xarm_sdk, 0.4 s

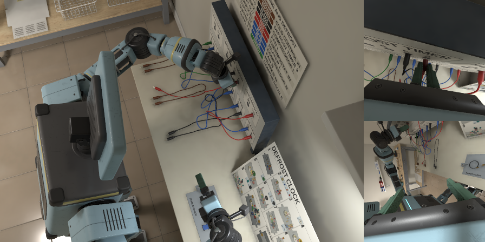R 404 -232 389, 2 84 -55, 23 -54 -81, 110. L 663 191 264, 47 0 -88, 2 -100 1, 11. Base. Camera 257 -527 1623, 10 41 -91, 96 -29 -2
right.set_servo_cartesian([403.6, -231.6, 388.7, -124.0, -11.8, 6.6])
right.set_gripper_position(850)
left.set_servo_cartesian([662.8, 191.3, 263.7, 179.2, -28.3, 1.6])
left.set_gripper_position(88)
base.move(0.0, 0.0, 0.0)

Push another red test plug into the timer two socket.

right.set_servo_cartesian([406.6, -231.9, 387.7, -123.9, -11.7, 6.6])
left.set_servo_cartesian([670.0, 191.1, 261.6, 179.2, -28.2, 1.5])
left.set_gripper_position(0)
base.move(0.2, 0.0, 0.0)
